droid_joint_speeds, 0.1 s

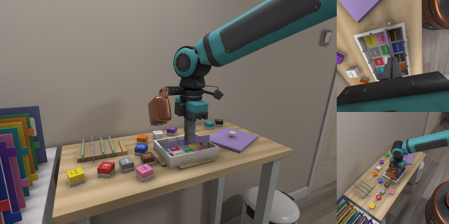R joints -14 3 111 0 66 -68, 646 146 62, 0 0 -100, -99 15 0, 2. Camera 234 505 294, 80 -54 -27, -56 -83 1

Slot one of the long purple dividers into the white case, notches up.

[0.00, 0.01, 0.04, 0.00, -0.05, 0.00, 1.00]
